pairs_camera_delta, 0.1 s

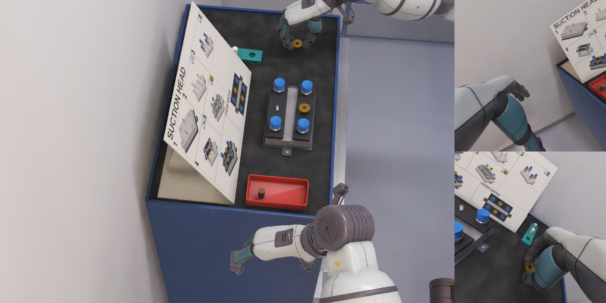R 198 -305 1957, 0 54 84, -99 -11 6, 20, tips 22 38 153, 33 79 154, 9 78 154. L 98 231 1457, 2 55 84, 100 6 -6, 119, tips 22 14 152, 30 -130 154, 6 -130 154. Base. Camera 2489, -2 -55 -84

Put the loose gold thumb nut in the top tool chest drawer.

R: position x=+0 y=+4 z=+6 rotation rx=+0.1 ry=+0.0 rz=+0.0 grip=-14 thumb thumb_x=+2 thumb_y=+15 thumb_z=-4 index index_x=-1 index_y=-8 index_z=-2 middle middle_x=-1 middle_y=-7 middle_z=-3 | L: position x=+0 y=+0 z=+0 | base forward=+0 left=+0 turn_left=+0.0
